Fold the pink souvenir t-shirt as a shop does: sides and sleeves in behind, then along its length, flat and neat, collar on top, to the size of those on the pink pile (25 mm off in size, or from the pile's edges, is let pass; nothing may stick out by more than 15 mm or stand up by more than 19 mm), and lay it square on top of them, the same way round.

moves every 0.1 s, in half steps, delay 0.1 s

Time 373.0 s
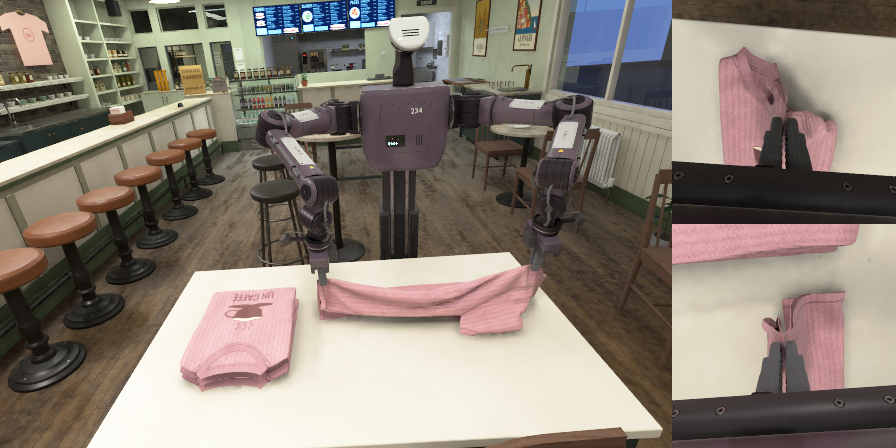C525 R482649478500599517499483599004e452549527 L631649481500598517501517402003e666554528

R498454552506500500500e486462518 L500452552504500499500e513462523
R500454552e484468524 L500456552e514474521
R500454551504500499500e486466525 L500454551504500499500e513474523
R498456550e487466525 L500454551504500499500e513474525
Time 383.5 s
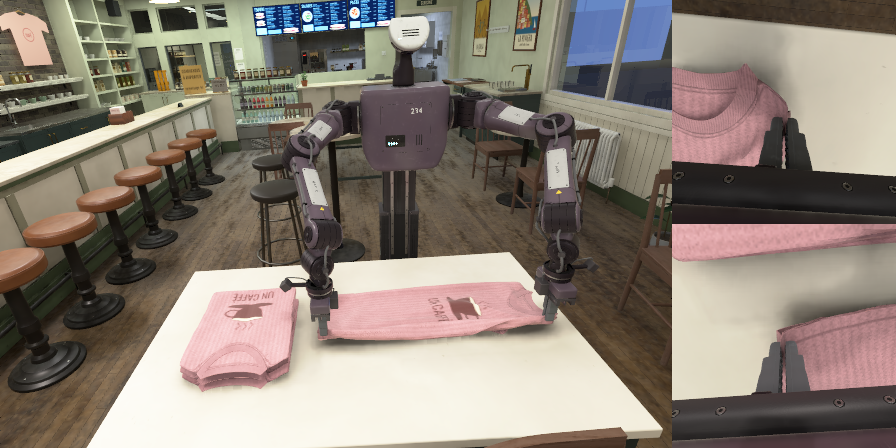C525 R481674452500600501500499600004e472567517 L632674454500600501501501400003e649563515

R500500500497500501500 L499500497
hold
R499496504
hold
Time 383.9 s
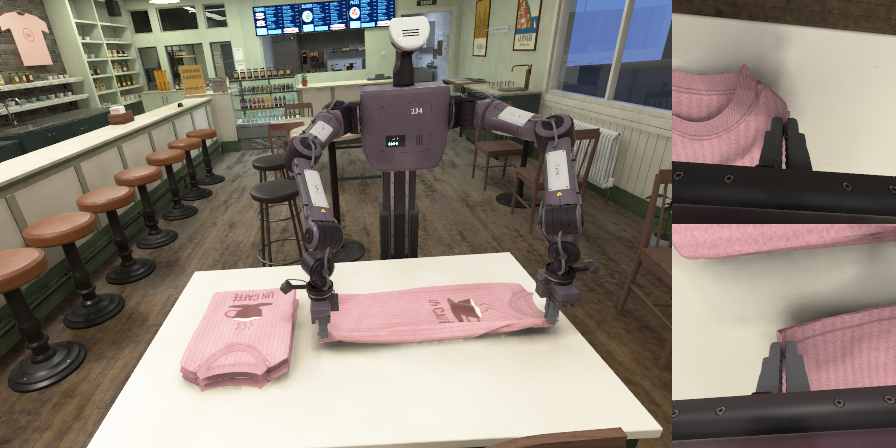C525 R482675450499600500500500600004e473567516 L632675452500600500501500400003e648564514

hold
hold
hold
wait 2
R497506501501500498500 L500502500
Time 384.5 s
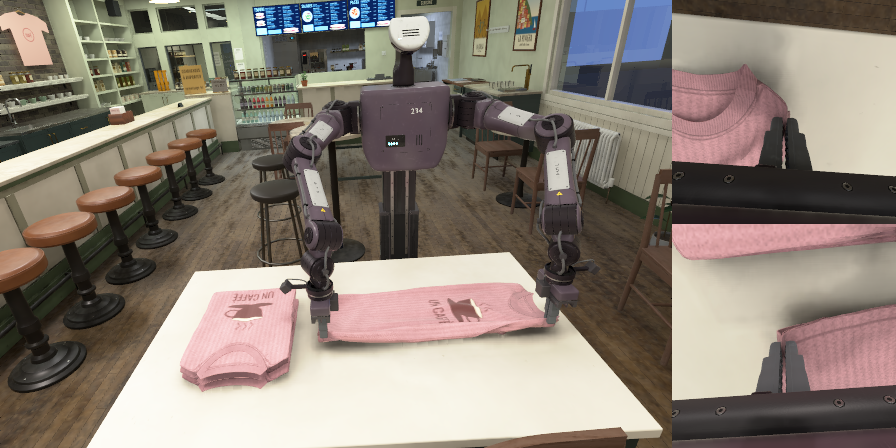C525 R482675450499600499500501600004e473567516 L632675452500600500501500400003e648564514

R497514497501498498500 L501510496
R498520493 L500520494
R500526494 L500526494
R499528497 L500528494
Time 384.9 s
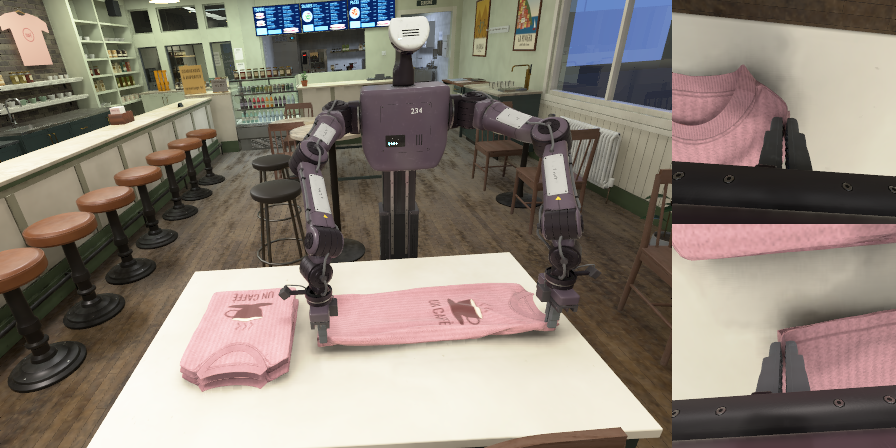C525 R481678448500600500499500600004e477571515 L632678451500600500501500400003e645566513

R500528500 L499528496
R499524502 L500524500
R501518504 L499518502
R501510504 L499510502
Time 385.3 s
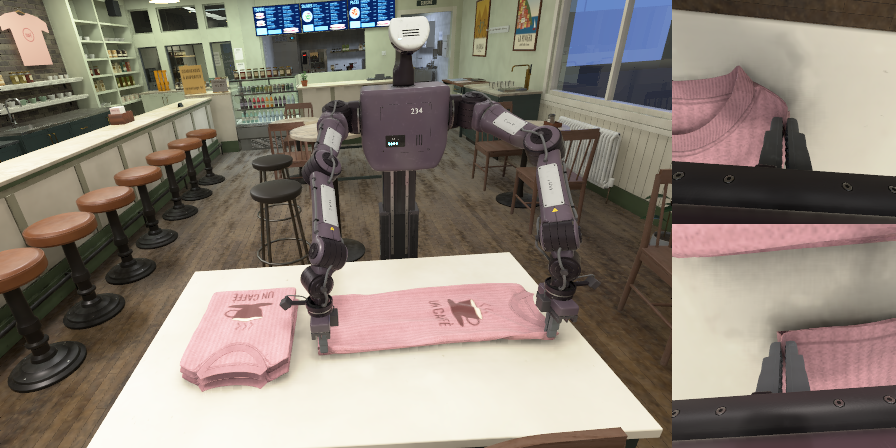C525 R481685447500600500499500600004e486578515 L633684450500600500501500400003e641571512

R500504506 L499506504
R499500508 L499502504
hold
hold
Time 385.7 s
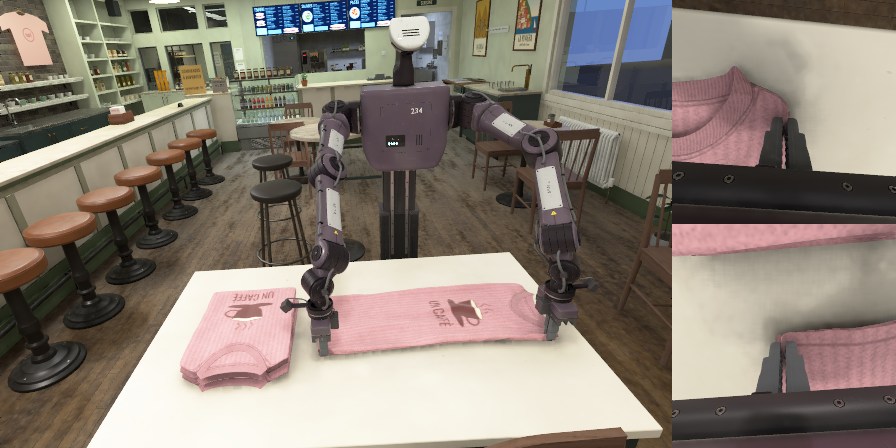C525 R481686447500600500499500600004e489582516 L632686449500600500501500400003e639573512

hold
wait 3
R501496511500500500513 L499500504500500500513
R502496513
R503496511497502501500 L496500505497500501500
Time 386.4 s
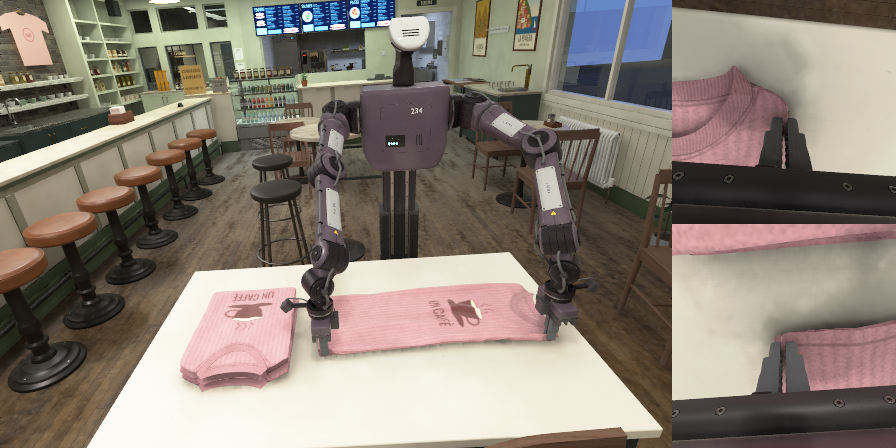C525 R481686447500600500499500600004e489581516 L632686449500600500501500400003e639573512

L496500505496500501500
R499496508496500501500
R499496508494500500500 L499496502494500500500
R499496504492500499500 L499496497490500499500
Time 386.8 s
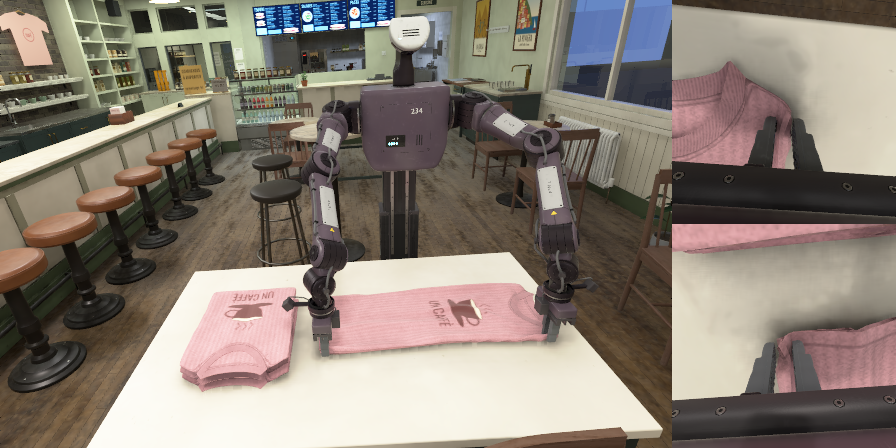C525 R482686447499600498499502600017e485579516 L632686450500600498501498400016e641573513

R499494496487500500500 L498496493487500500500
R501494492485500499500 L497496489487500500500
R499494489485500499500 L502494488487500500500
R500494487487500500500 L500494487487500500500
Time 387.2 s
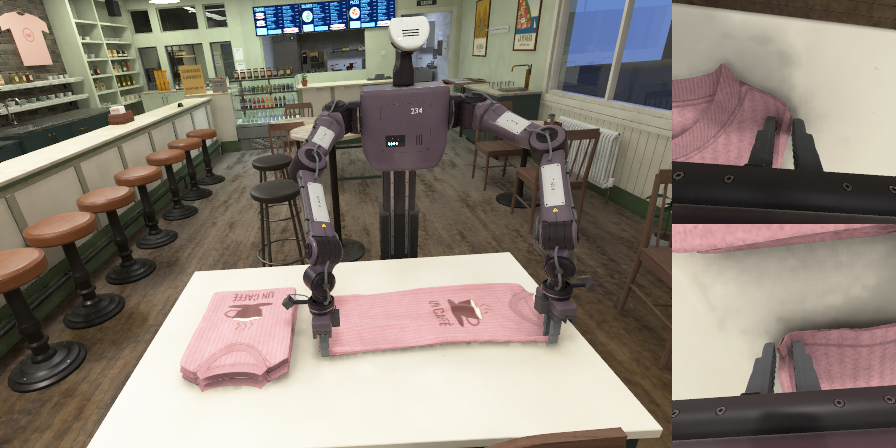C525 R482686445500599489499511599017e476576517 L632686447500599489501489401016e645572514

R500492487492500499500 L500492487489500501500
R501484492 L499486491
R499474496498500499505 L500476494498500499506
R497460501500500500500 L500460500502500501500
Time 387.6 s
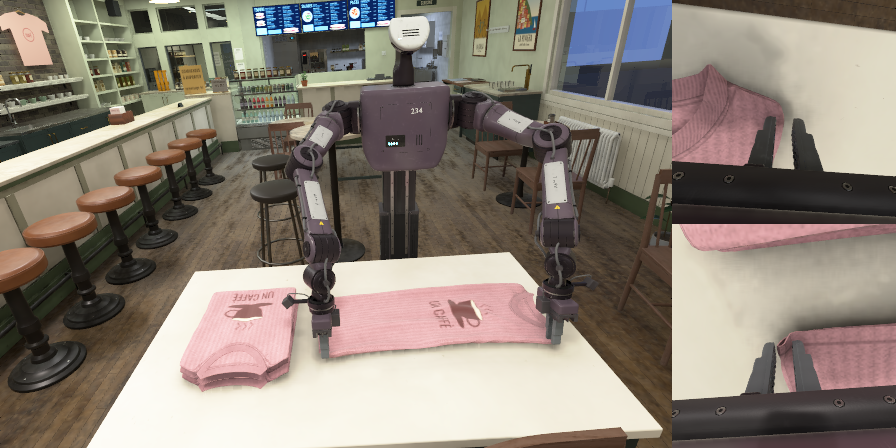C525 R482683442500599484499516599017e473575518 L632684444500599483501483401016e648571516

R499448508504500499516 L498446506504500499517
R501436515508500501500 L498434514509500499500
R503430522511500499524 L495430522513500500511e499460496
R505430529513500500500 L495430528513500500500e502460494
